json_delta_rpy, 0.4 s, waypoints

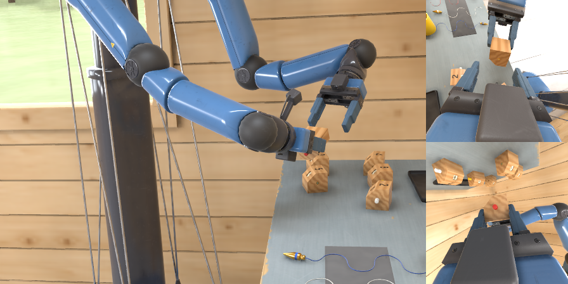R 559 109 155, -30 88 -36, -95 -32 0, 50. L 531 202 180, 25 -76 -60, -95 -31 1, 76. Camera 1561 -844 557, -79 55 -27, 58 81 -6

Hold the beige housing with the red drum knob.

{"right": {"position": {"x": 2.7, "y": 0.6, "z": 0.0}, "rotation": {"roll": 7.2, "pitch": -22.4, "yaw": 7.1}, "grip": 0.42}, "left": {"position": {"x": -1.7, "y": 1.3, "z": 0.0}, "rotation": {"roll": 0.3, "pitch": 0.0, "yaw": -0.1}}}
